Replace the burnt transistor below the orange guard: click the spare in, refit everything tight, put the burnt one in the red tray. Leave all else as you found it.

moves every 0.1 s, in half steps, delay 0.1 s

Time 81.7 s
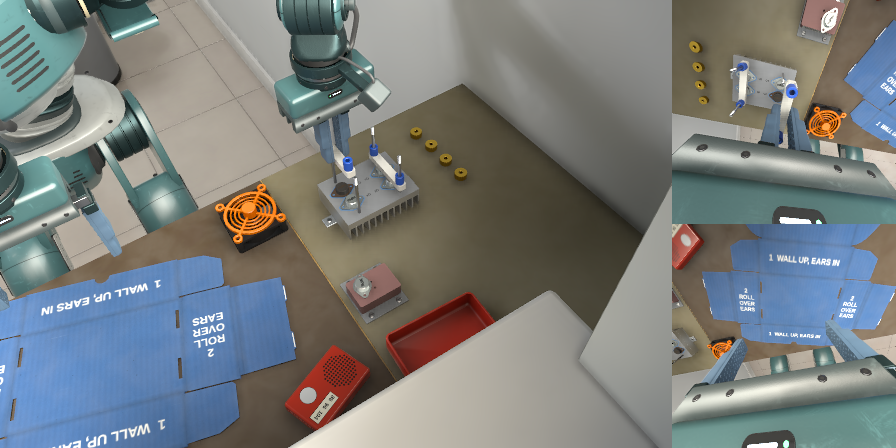C552 R413620334500600500414500450110e341576312 L482637387500600500414500449012e487597461

L457498451
L454500449
L456504448
L461510453
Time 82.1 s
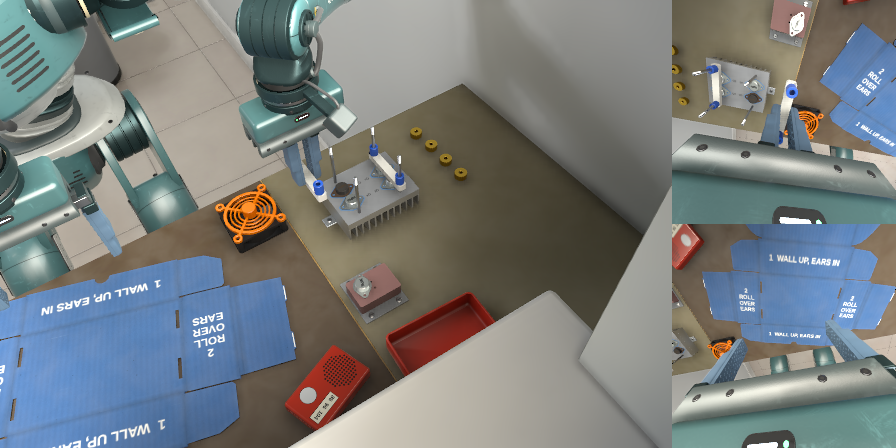C552 R413620334500600500414500450110e341576312 L473636376500600500414500449012e490601448

L468522464
L478536475
L488550486
L494562494
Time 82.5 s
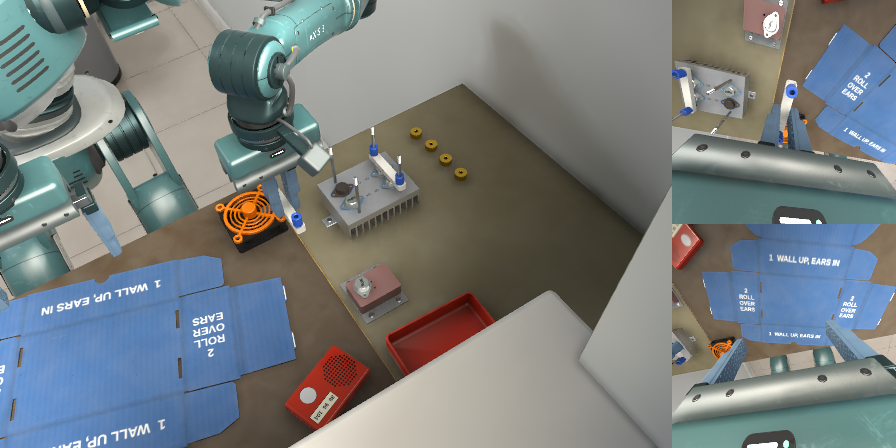C552 R413620334500600500414500450110e341576312 L466642369500600500414500449012e489606438

L498568496
L500570500
L500566500
L500558500500500500500
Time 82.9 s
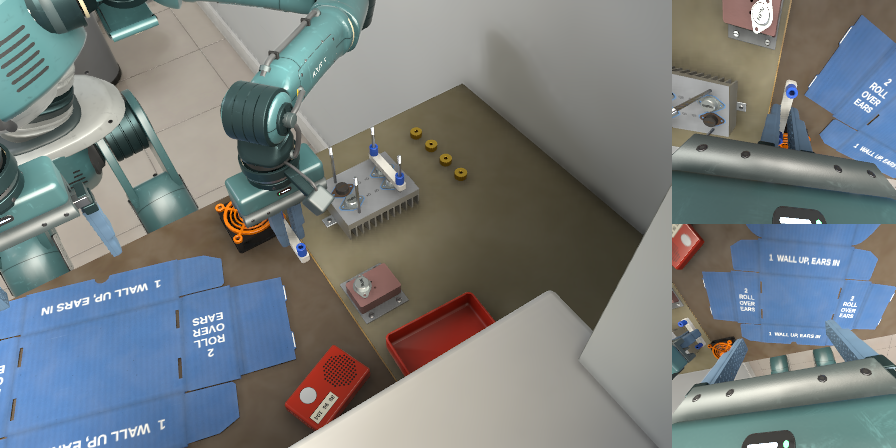C552 R413620334500600500414500450110e341576312 L466658369500600500414500449012e488611440

L500546500
L500536500
L500524500
L500514500
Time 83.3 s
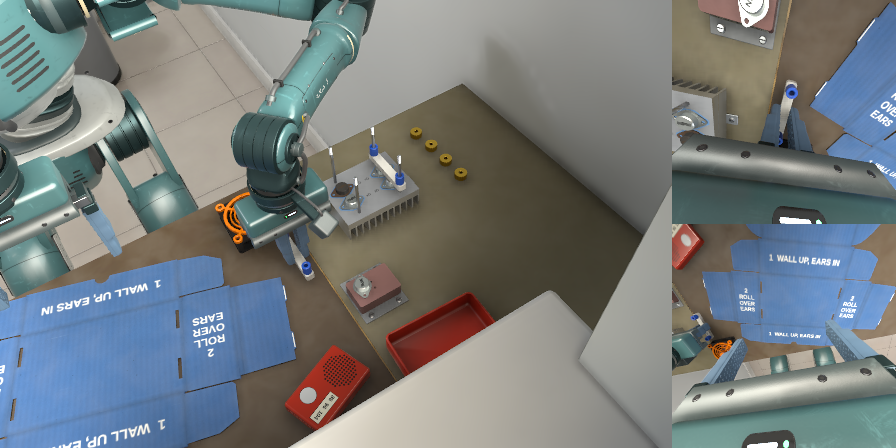C552 R413620334500600500414500450110e341576312 L466666369500600500414500449012e487614441

L500506500
hold
L500502500
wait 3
L500500500500500500512
hold
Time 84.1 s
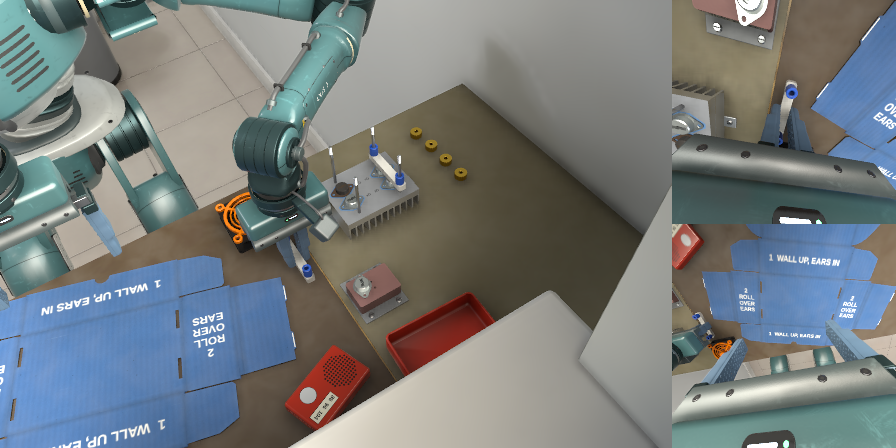C552 R413620334500600500414500450110e341576312 L466668369500600500414500450012e487615441

hold
hold
L500498500
L500488500
L500474500
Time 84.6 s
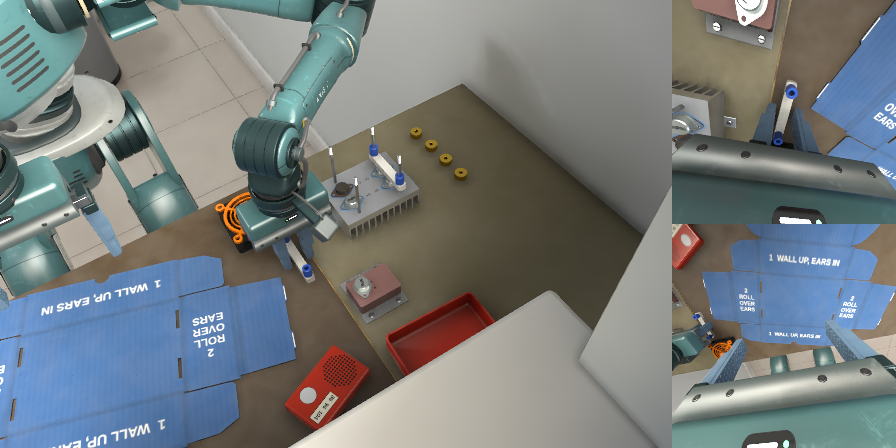C552 R413620334500600500414500450110e341576312 L466668369500600500414500450024e487615441

L500450500
L500430500
L502414501
L505408508
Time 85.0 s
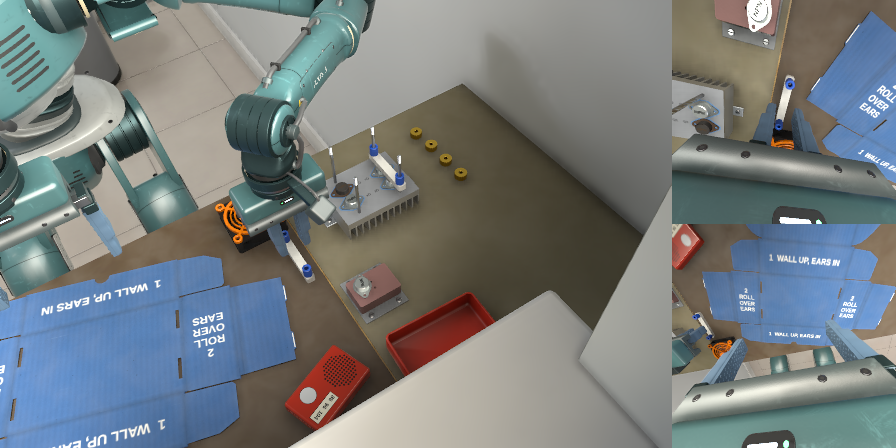C552 R413620334500600500414500450110e341576312 L466658369500600500414500449024e488612440

L514416523e507462511
L527432540e506460536
L543460561
L553480574
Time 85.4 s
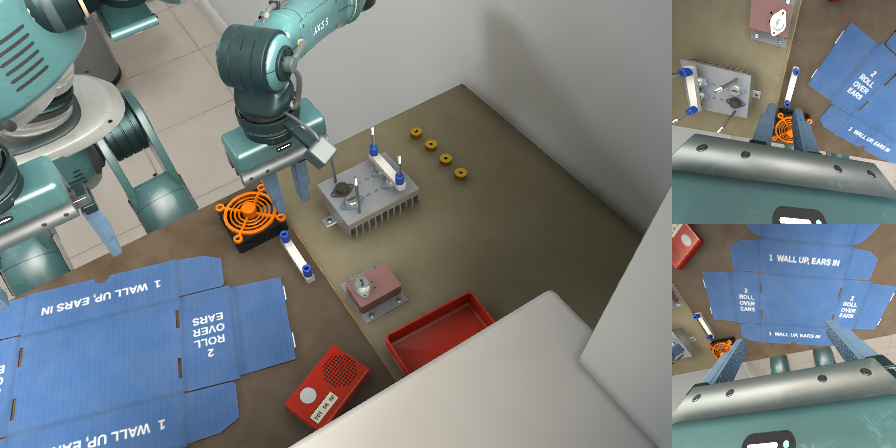C552 R413620334500600500414500450110e341576312 L468641372500600500414500449024e490604443

L551498575
L546508567501502498500
L533524546
L519540523
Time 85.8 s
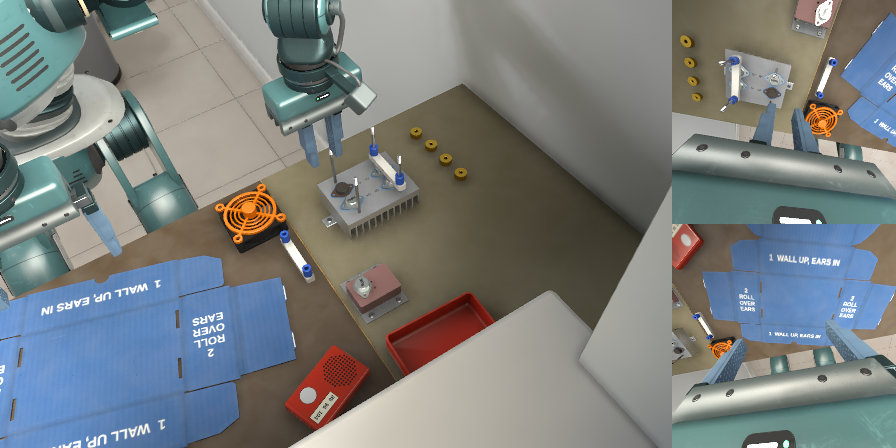C552 R413620335500600500414500450110e341576312 L480638389500600500413500450024e487597463

L507556509
L502564501
L500552500
L500532500
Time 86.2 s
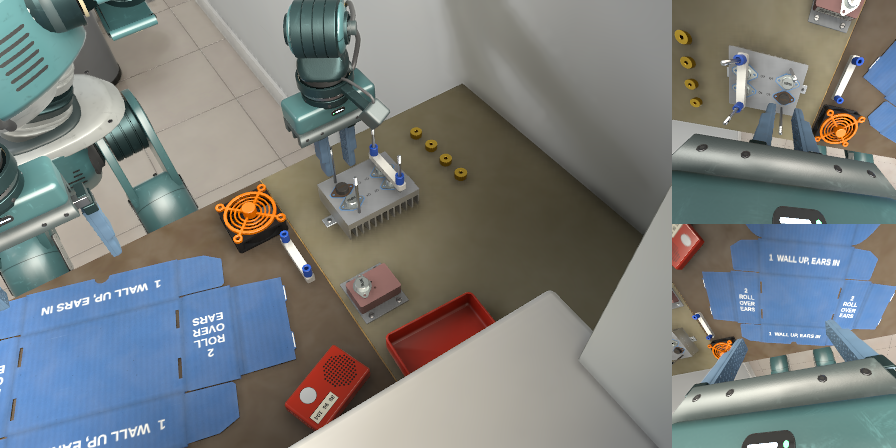C552 R413620334500600500414500450110e341576312 L483649393500600500413500450024e486597467

L500514500
hold
hold
L500506500
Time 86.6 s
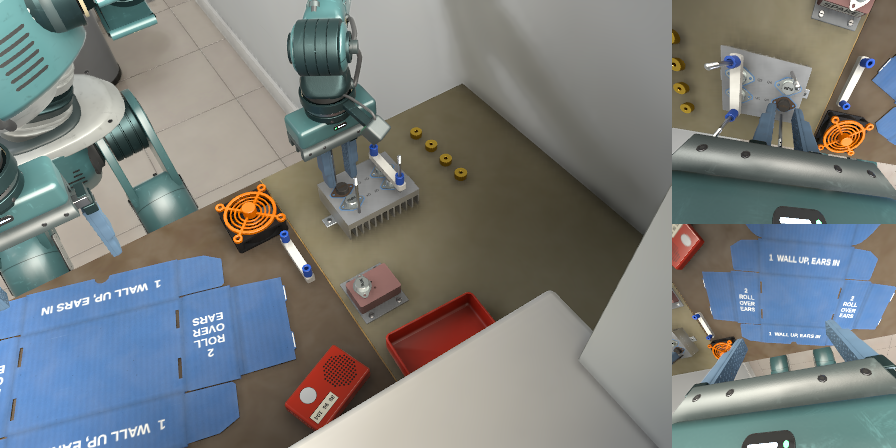C552 R413620334500600500414500450110e341576312 L483654393501600500413500450024e485597468

L500514500
L500524500
L500530500
L500524500
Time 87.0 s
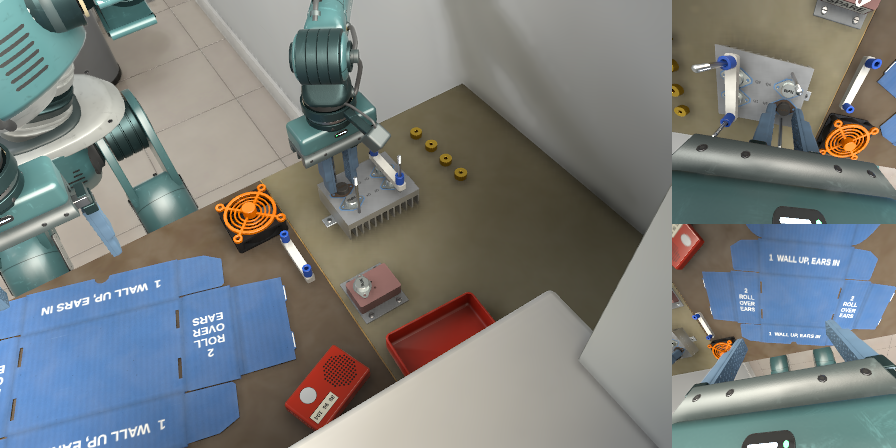C552 R413620334500600500414500450110e341576312 L482658393500600500413500450024e485598467

L500514500
L500506500
hold
L500502500501498503484
hold
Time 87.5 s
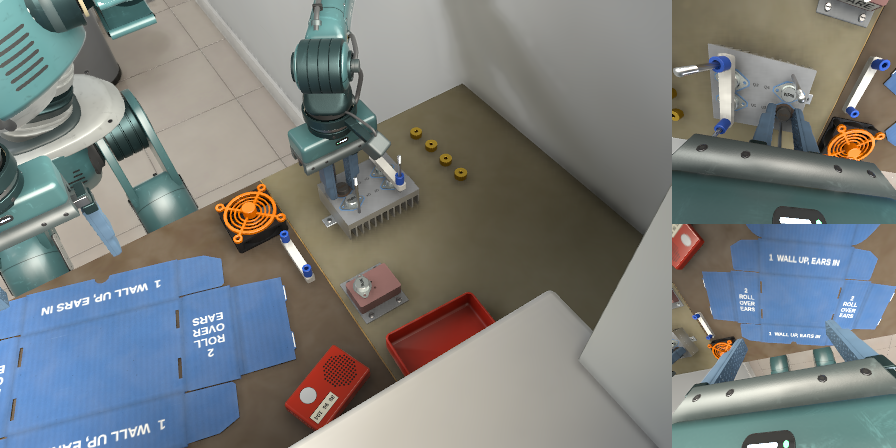C552 R413620335500600500414500450110e341576312 L482660393501600500413500450024e485599467

L500502500500500500500
hold
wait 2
L500496500
L500490500
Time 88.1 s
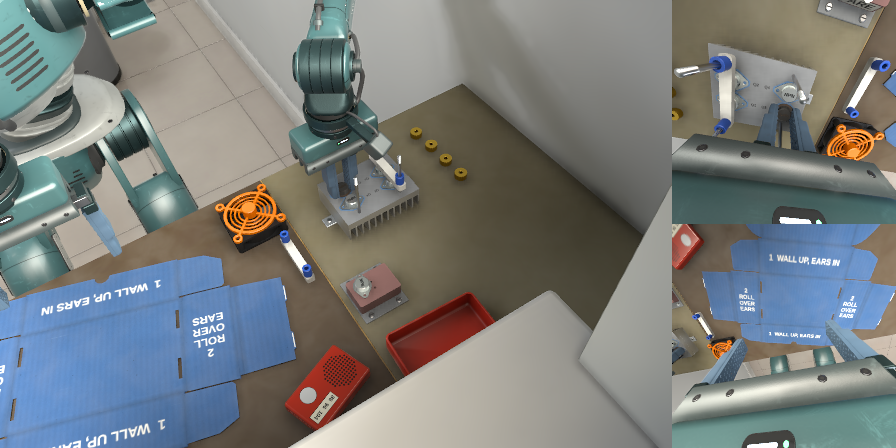C552 R413620335500600500414500450110e341576312 L482660393500600500414500450018e485599467

L500482500
L500476500
L500474500
L500478500
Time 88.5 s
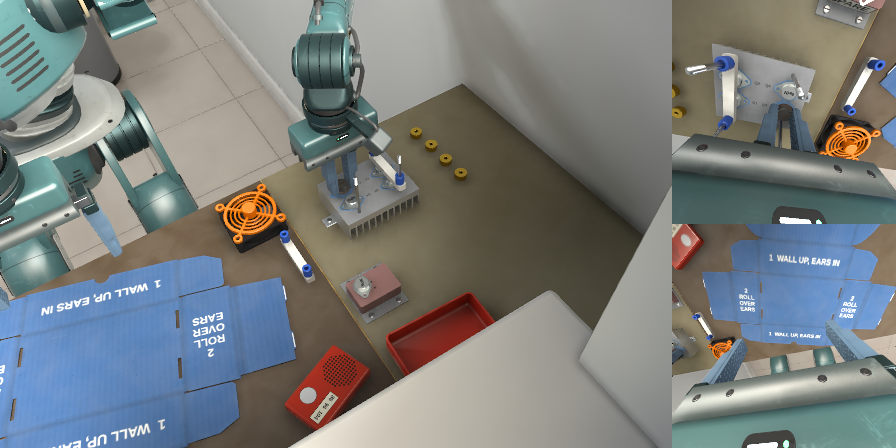C552 R413620334500600500414500450110e341576312 L483657393500600500414500450018e485598467

L500464500
L498448499
L500434500
L502430501
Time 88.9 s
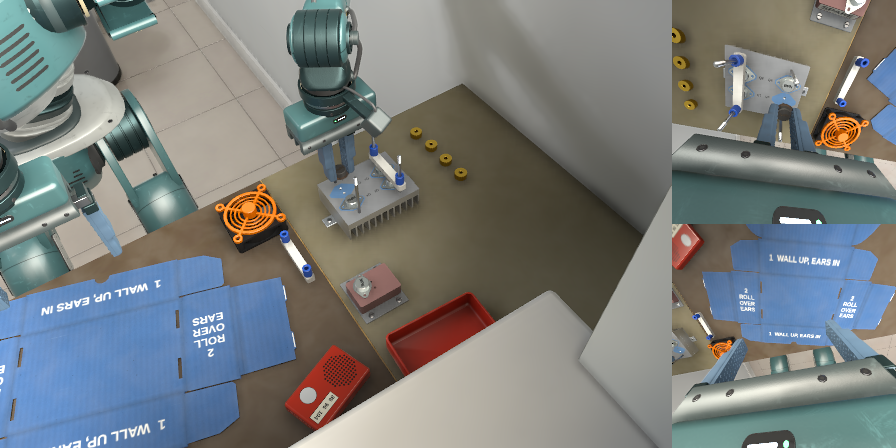C552 R413620334500600500414500450110e341576312 L482649393500600500414500449018e486597467

L511446502
L525464501
L553482501
L578494502
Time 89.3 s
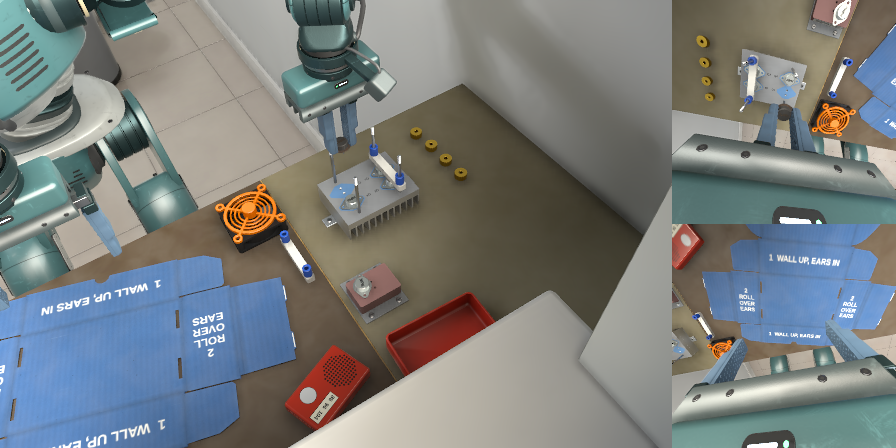C552 R413620334500600500414500450110e341576312 L485637393500600500414500450018e486596466

L594498503
L601500502
L606502503
L605502505e510504468
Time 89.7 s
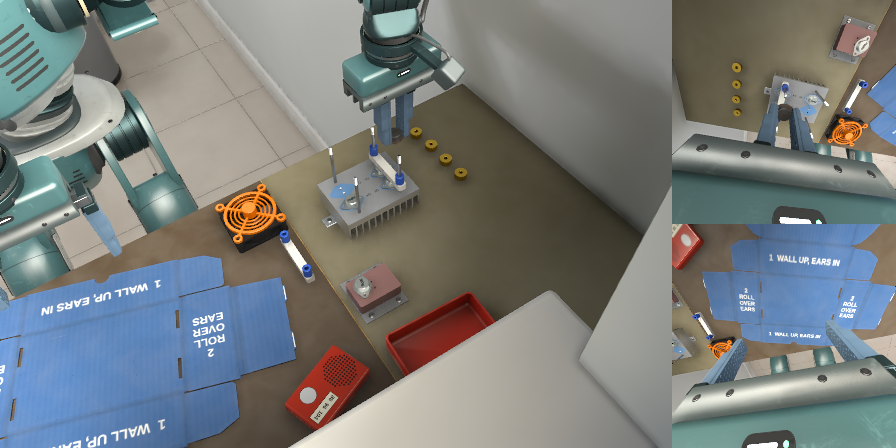C552 R413620334500600500414500450110e341576312 L505636393499600500414499450018e487597464

L603506504
L597518502
L579544501
L557568502
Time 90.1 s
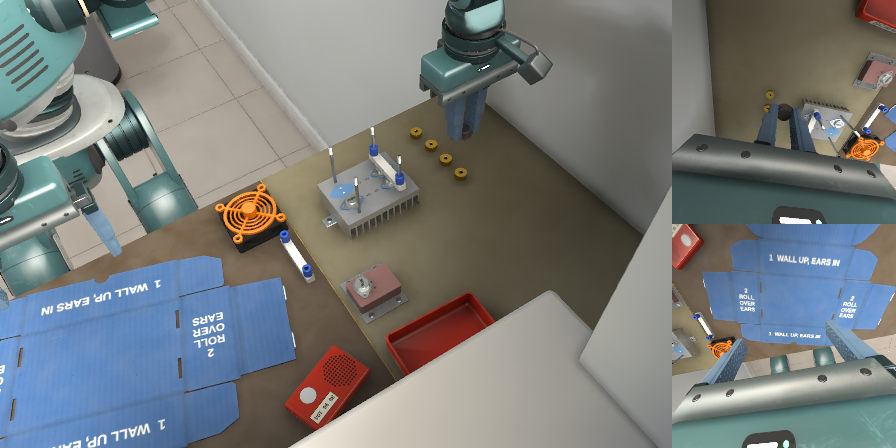C552 R413620334500600500414500450110e341576312 L527637394499600500414499450018e489599456

L532588501
L512596500
L503588499
L500568500
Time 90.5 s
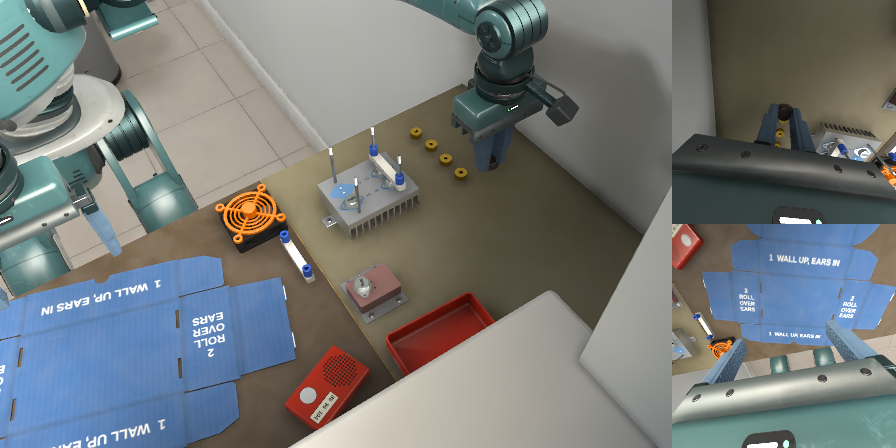C552 R413620334500600500414500450110e341576312 L535653394500600500414500450018e489604453

L498544499
L500522500
L500510500
hold
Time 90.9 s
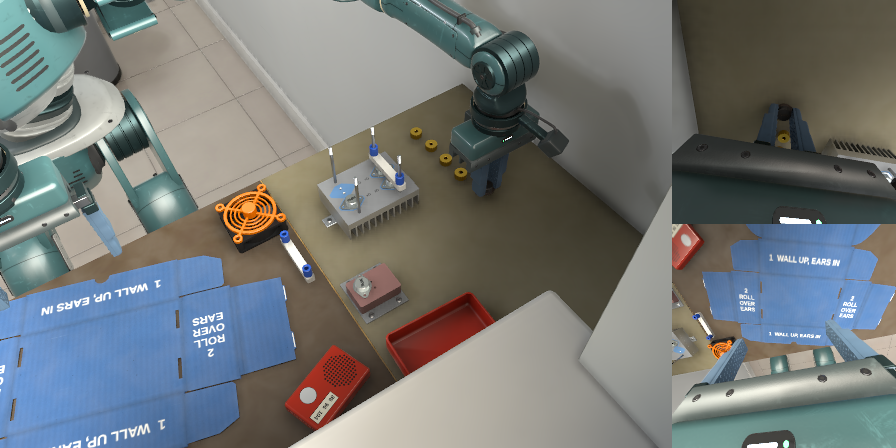C552 R413620334500600500414500450110e341576312 L535666394500600500414500450018e488607452

hold
L500500500500500500524
hold
hold
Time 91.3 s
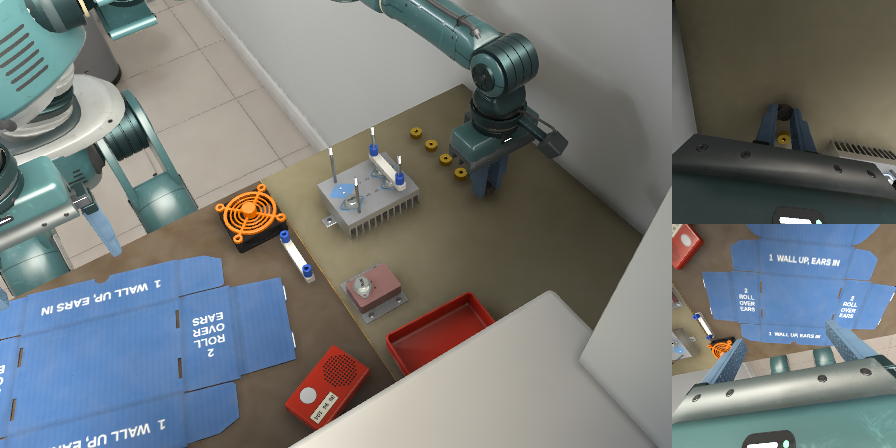C552 R413620334500600500414500450110e341576312 L535666394500600500414500450024e488607452

hold
hold
hold
L500494500
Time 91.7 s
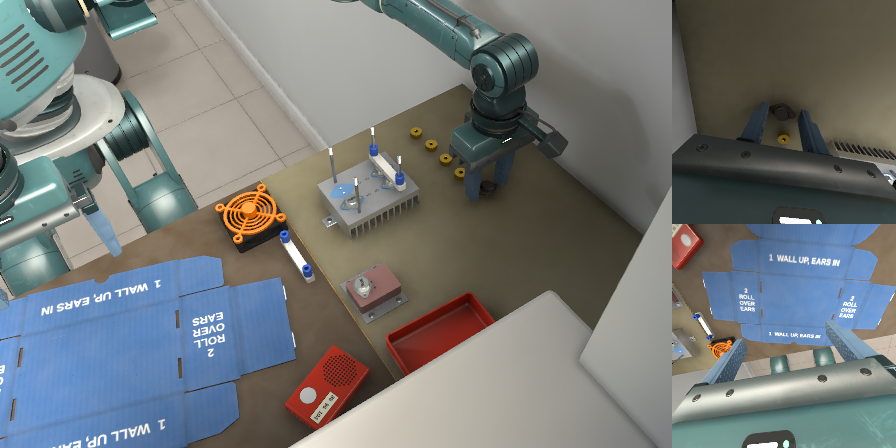C552 R413620334500600500414500450110e341576312 L535666394500600500414500450042e488607452

L500484500
L498464499
L496440495
L481430484500500500482
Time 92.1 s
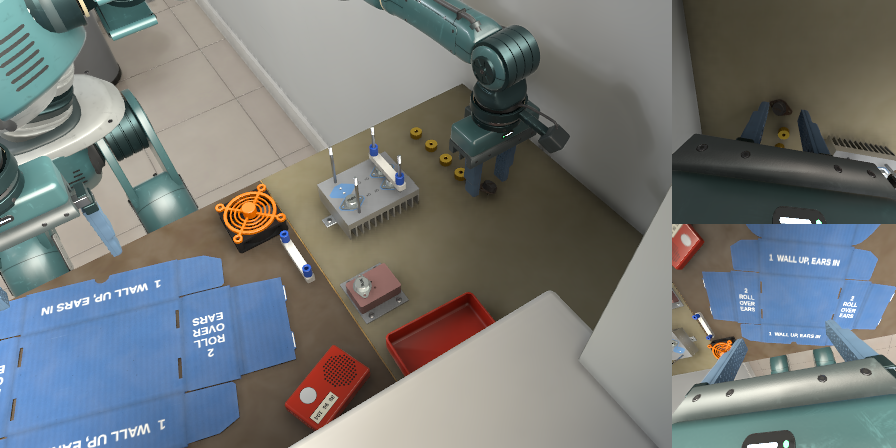C552 R413620334500600500414500450110e341576312 L535664394500600500414500450042e488606453

L463438468e504482493
L448456455
L435478442
L427494435
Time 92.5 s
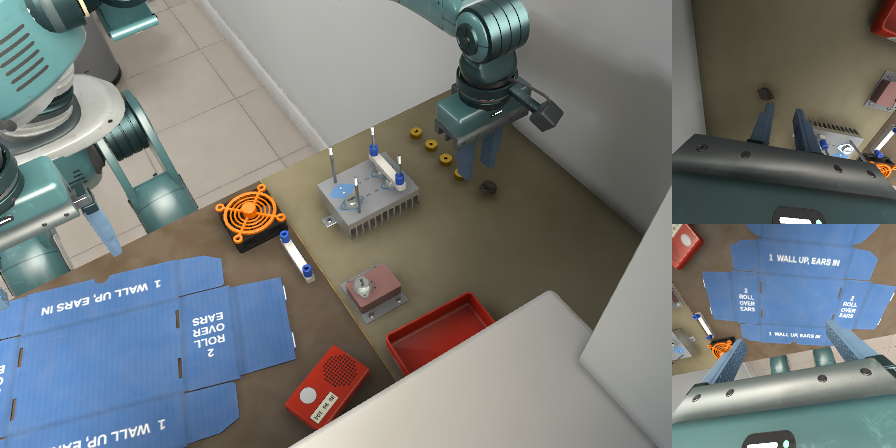C552 R413620334500600500414500450110e341576312 L528649388500600500414500449024e489602452

L424498433
L425500434
L425500434
L424502433
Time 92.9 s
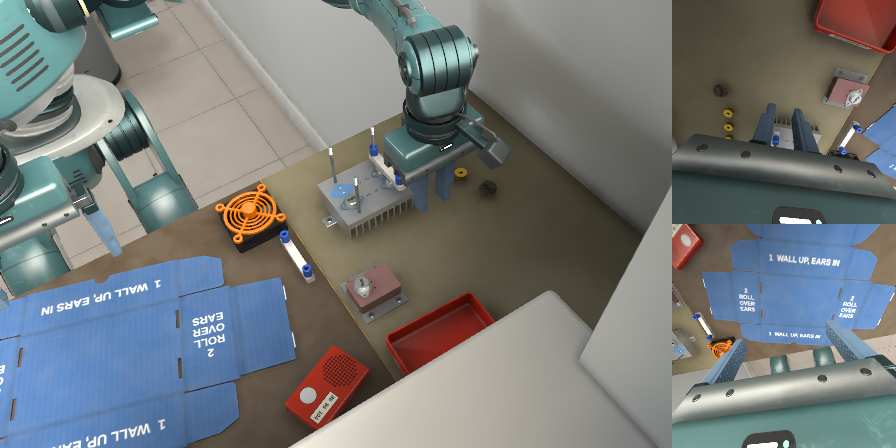C552 R413620334500600500414500450110e341576312 L511648373501600500414501449024e489605444

L424502433e496510444
L431510440e494510448
L439522450499502502500e492516455
L456530464
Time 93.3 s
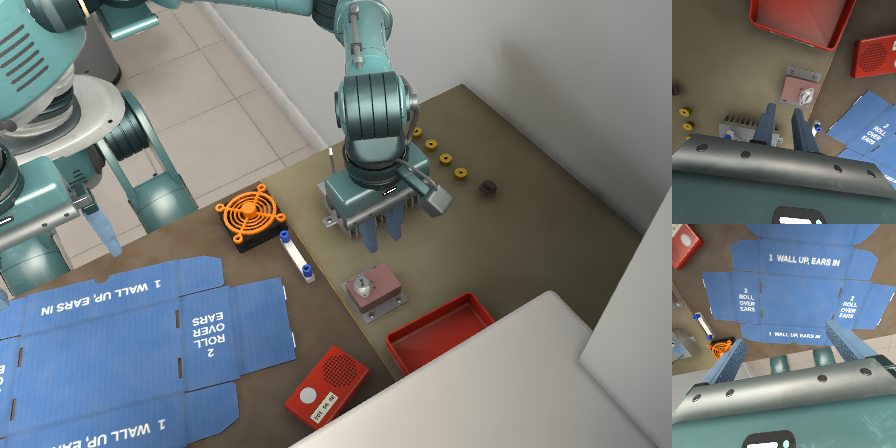C552 R413620334500600500414500450110e341576312 L495649359501600500414501449024e488608432

L479530480
L494520494
L500510500
hold
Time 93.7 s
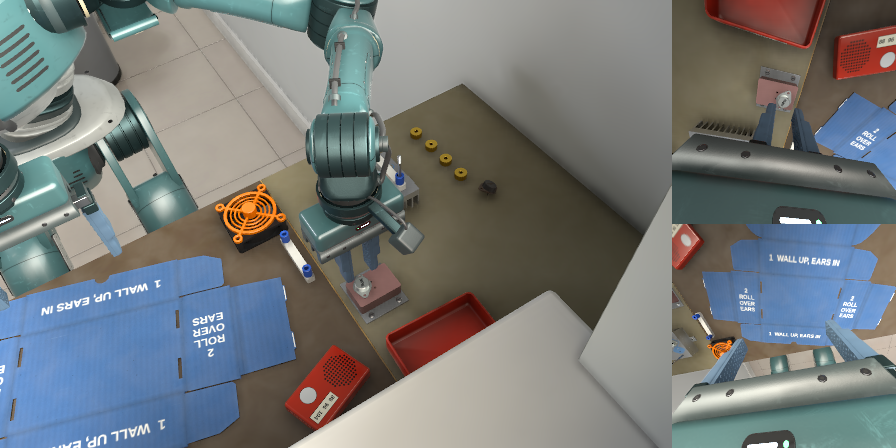C552 R413620334500600500414500450110e341576312 L489655354500600500413500450024e487611428

hold
hold
L502506501
L503516499
L502528497500498500500
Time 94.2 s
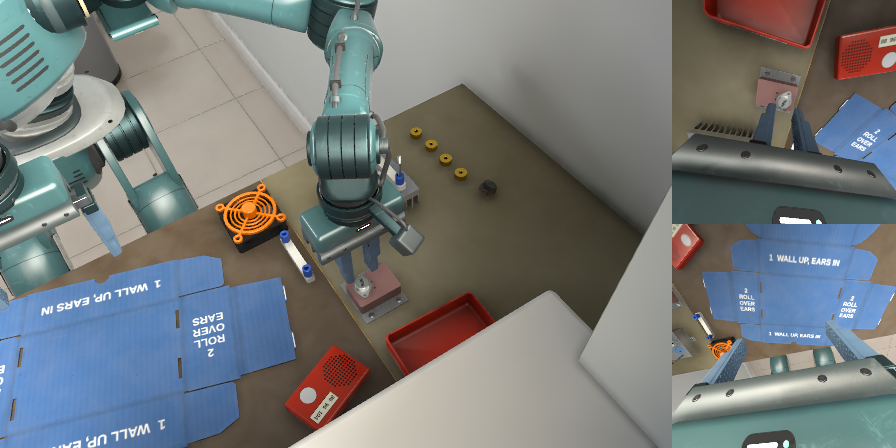C552 R413620334500600500414500450110e341576312 L489655354500600500413500450024e487612428

L499532497
L500528500
L500518500
L500508500
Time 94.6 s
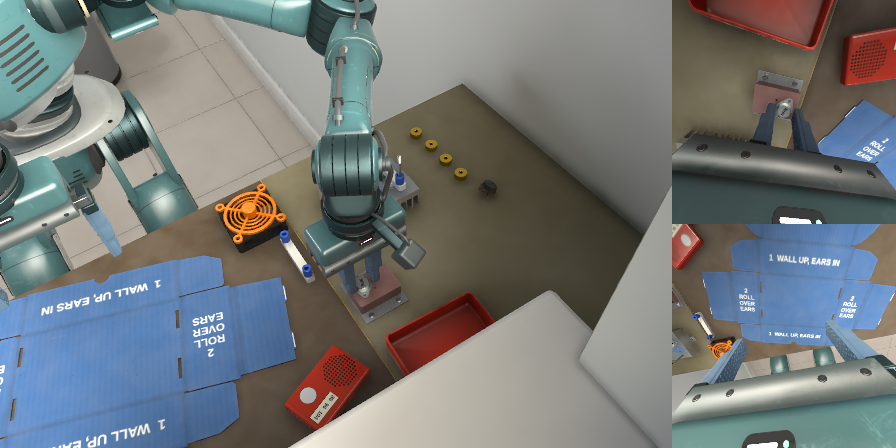C552 R413620334500600500414500450110e341576312 L489661353500600500414500450024e486614428

hold
hold
L500500500502500501484
hold
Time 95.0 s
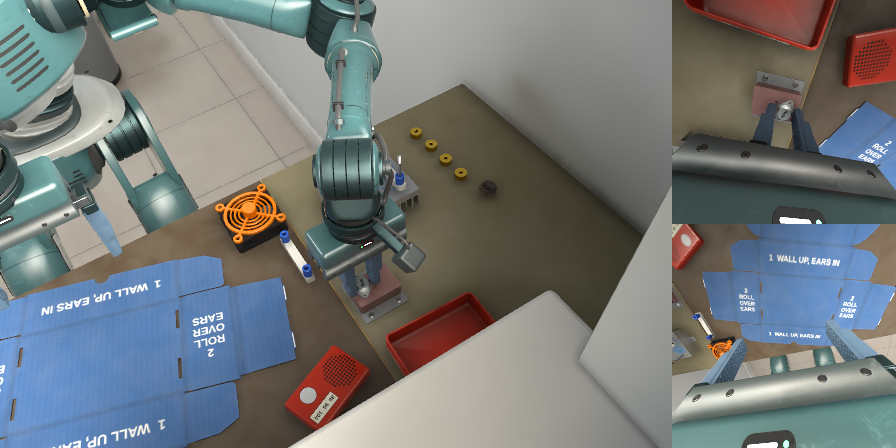C552 R413620334500600500414500450110e341576312 L489663353500600500414500450024e486614428

hold
hold
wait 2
L502494501
L502488501
